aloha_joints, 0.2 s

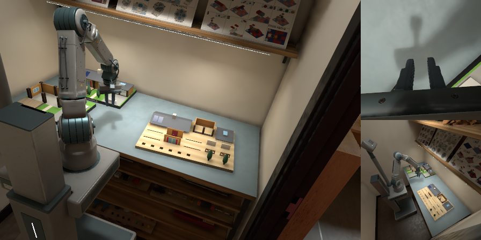R joints -39 21 -30 122 17 40 -46, 458 92 131, 0 0 -100, -68 73 0, 21. Torso joints 547. Base. Camera -572 -520 854, 82 17 -55, 29 -94 15
[-0.676, 0.375, -0.525, 2.134, 0.295, 0.696, -0.802, 0.19, 0.547, 0.000, 0.000, 0.000]

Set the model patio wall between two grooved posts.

[-0.540, 0.353, -0.512, 2.178, 0.277, 0.664, -1.050, 0.19, 0.546, 0.000, 0.000, 0.000]
